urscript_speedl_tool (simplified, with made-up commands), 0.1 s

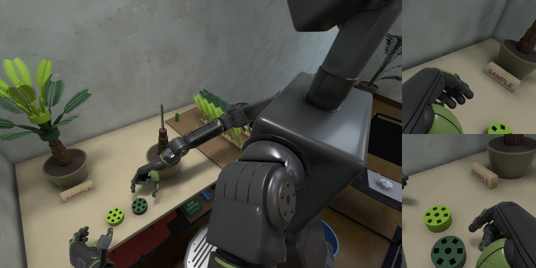R -163 686 418, -11 77 -63, -98 1 18, 47, tips 15 4 124, 15 89 125, 7 43 74, -10 40 66, -21 39 59. L -268 658 253, -5 57 82, 100 1 5, 58, tips 15 -11 124, 21 -83 126, 4 -83 125, -13 -84 122, -28 -85 109. Base. Camera 745, 6 66 75, 100 -9 0

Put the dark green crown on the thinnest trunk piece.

right: speedl(in_tool([0.007, 0.015, 0.070, 0.01, 0.02, -0.05]), a=5)
right: rq_move(131)
right: set_thumb([0.000, 0.000, 0.000])
right: set_index([0.000, 0.000, 0.000])
right: set_middle([0.000, 0.000, 0.000])
right: set_ring([0.000, 0.000, 0.000])
right: set_little([0.000, 0.000, 0.000])
left: speedl(in_tool([0.000, 0.000, 0.000, 0.00, 0.00, 0.00]), a=5)
left: rq_move(101)
left: set_thumb([0.000, 0.000, 0.000])
left: set_index([0.000, 0.000, 0.000])
left: set_middle([0.000, 0.000, 0.000])
left: set_ring([0.000, 0.000, 0.000])
left: set_little([0.000, 0.000, 0.000])
set_base([0.000, 0.000, 0.00])
